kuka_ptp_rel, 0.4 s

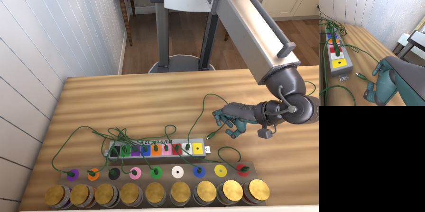R joints -20 82 294 -29 -110 158, 741 134 36, 20 -21 -96, -72 -70 0, 6, tips 17 30 104, 18 66 105, 6 36 87, -9 32 78, -18 32 70. Torso joints 609. Base. Camera 1026 -17 582, -55 -11 -83, -12 99 -5

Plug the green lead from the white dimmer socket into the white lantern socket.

PTP_REL {A1 1.16, A2 -0.88, A3 2.2, A4 -0.22, A5 1.04, A6 -0.09}
GRIP(6.6)
